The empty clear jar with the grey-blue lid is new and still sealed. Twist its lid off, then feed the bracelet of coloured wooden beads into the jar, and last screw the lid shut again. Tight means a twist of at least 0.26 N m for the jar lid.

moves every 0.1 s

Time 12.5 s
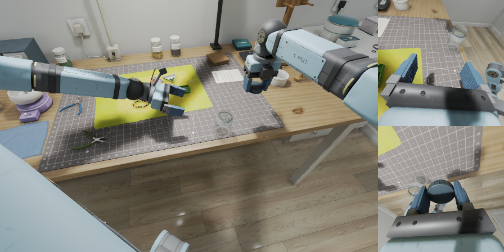C549 R559604387499600500599501511052e585550290 L493620386594535499497504400094e371557345

R511497507 L456500528500508511481
R504498503 L455504528500508511500
L456507528501508511486
L457511528501507510500
L458513528501507510486e504496504
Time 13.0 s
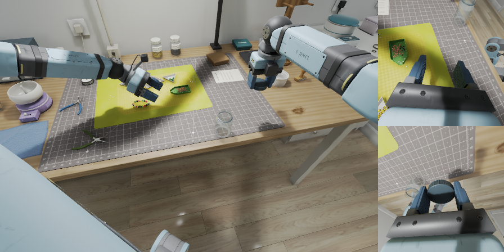C549 R561603388500600500599500511052e584550291 L468622401584553486482503402061e368551344

L457515527501507510500e506497505
L462513524500506508493e508500507
L471511518500504506500
L483506512501503504500
L493502505
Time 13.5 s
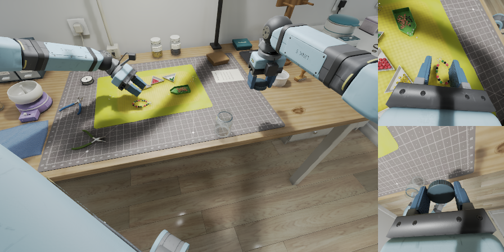C549 R562603388500600500599500511052e584550291 L450628412574564479473500404040e371551346

L499500501500500501500
hold
hold
L501501500
Le498509497
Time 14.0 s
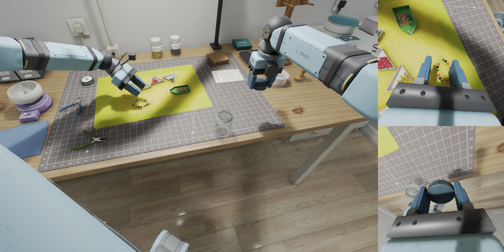C549 R561603388500600500599500511052e584550291 L450628413574564479472500404040e372551346

Le496515494
Le496514494
Le497513495
Le497514494
Le497515493
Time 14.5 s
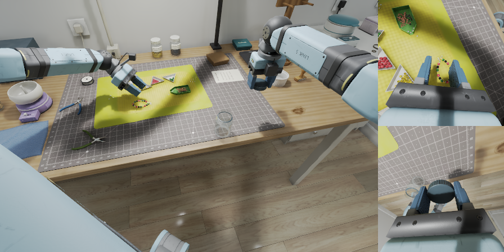C549 R561603388500600500599500511052e584550291 L450628413573565479473500404040e370559343

Le498515494
Le499515495
Le499516494
Le500517494
Le500517493
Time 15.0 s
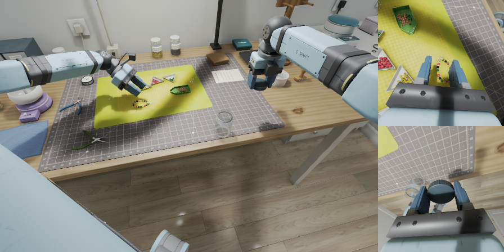C549 R561603388500600500599500511052e584550291 L450628413573565479473500404040e369567340

Le501518493
Le502520493
Le503521493
Le504523492
Le506524492
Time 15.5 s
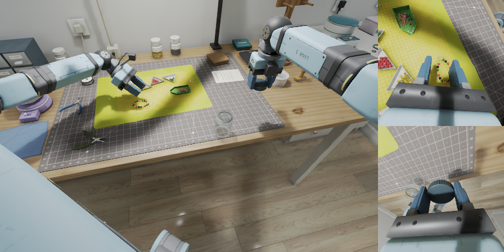C549 R561603388500600500599500511052e584550291 L450628413574564479473500404040e370578336

Le507525492
Le509527491
L501500500e512528491
Le511523493
hold
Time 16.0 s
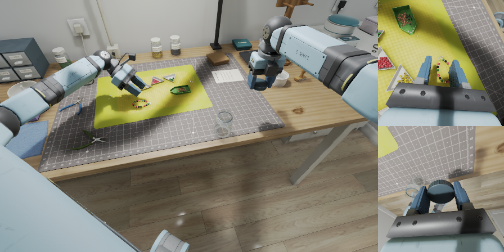C549 R561603388500600500599500511052e584550291 L450628413574564479473500404040e375592331

L500500500
hold
hold
hold
L503505499500500500495
L507510498500500500486
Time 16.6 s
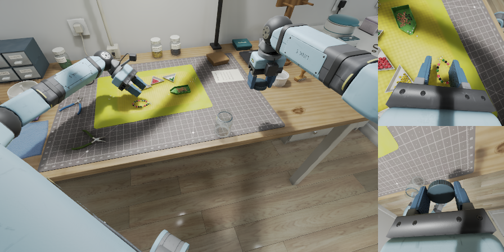C549 R562603388500600500599500511052e584550291 L451630413574564479473500404039e376593331

L510516497
L512519496500500500492
L510519497
L505516499
L502512499
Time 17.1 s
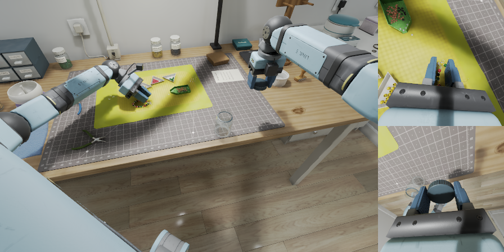C549 R561603388500600500599500511052e584550291 L455639411574564479472500404022e379597331

L500508499
L499504500
hold
hold
L500500500500500500479
hold
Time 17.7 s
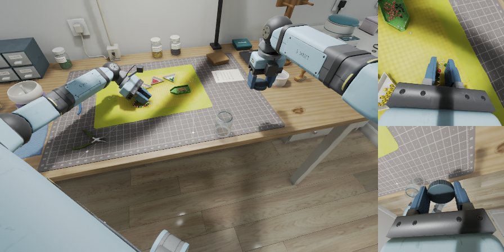C549 R561603388500600500599500511052e584550291 L455640411574564479472500404011e380598330

hold
hold
hold
hold
L500496500
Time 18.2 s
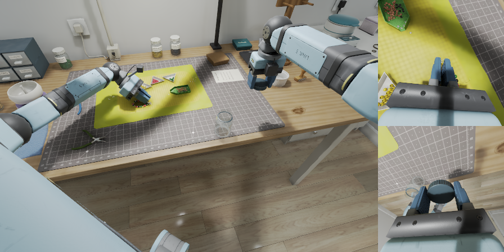C549 R561603388500600500599500511052e584550291 L455640411574564479472500404007e380598330

L500491500
L500483499
L499476498
L498468496e490490498
L497460495
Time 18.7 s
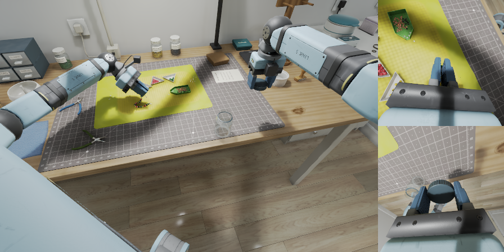C549 R561603388500600500599500511052e584550291 L454627410574564479473500404007e376594330

L497456494
L497456494
L498460495
L499465497
L501473498
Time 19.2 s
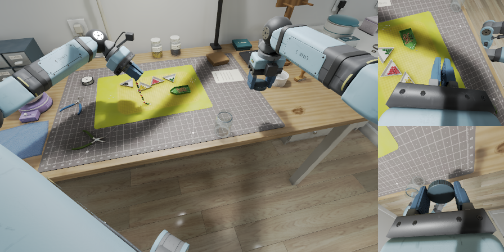C549 R561603388500600500599500511052e584550291 L453606407574564479473500404007e369585331

L503480498
L503484499
L503485500
L503485500
L503485499
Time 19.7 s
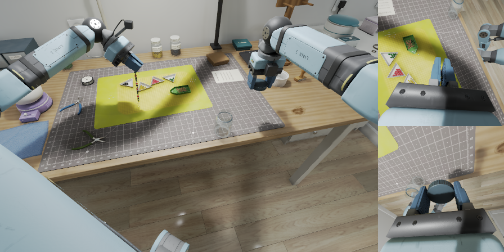C549 R561603388500600500599500511052e584550291 L455597407574564479472500404007e369582332

L503488499
L502492500
L501496500
hold
hold
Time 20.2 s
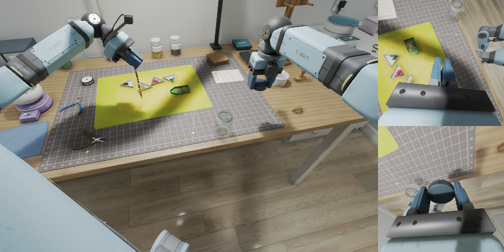C549 R561603388500600500599500511052e584550291 L456594407574564479472500404007e369581333

hold
hold
L501499499
L503499497
L507497493500499500500
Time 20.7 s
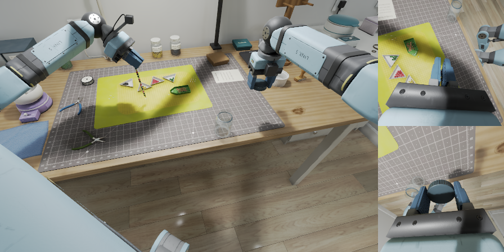C549 R561603388500600500599500511052e584550291 L457593406574564479473500404007e369581333

L512495488
L518492483500498500500
L523490479500498500500
L530488474500498500500e501504499
L536486471500497499500
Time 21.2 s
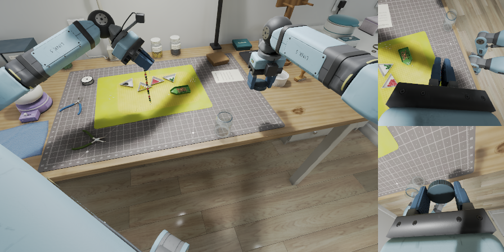C549 R561603388500600500599500511052e584550291 L470588394574565482476500403007e368581332

L540485471500497499500
L542484473500497500500
L545484476500497500500
L547483479500497499500
L548484482500497499500
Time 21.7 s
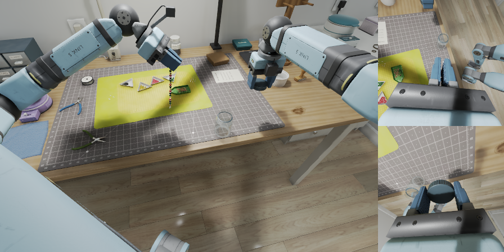C549 R561603388500600500599500511052e584550291 L494579381575564487482500402007e377585338

L549484484500497500500
L550485485500497500500
L551487486500497500500
L549489488500497500500e547511517
L547491489500497499500
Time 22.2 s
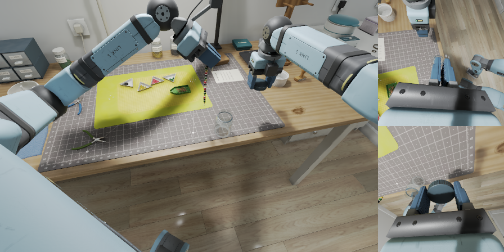C549 R561603388500600500599500511052e584550291 L522572373576564491488500401007e401590350

L542494490500497499500
L535496491
L527497493501499500500
L520499495500499500500
L512500498500499500500
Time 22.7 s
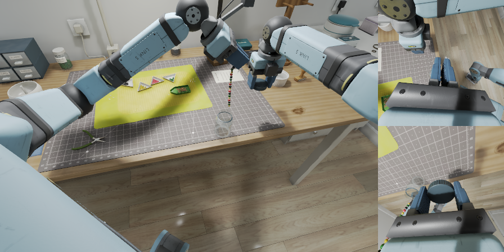C549 R561603388500600500599500511052e584550291 L538570369576564493491500400007e418592354

L506500499
hold
hold
L500500500
hold
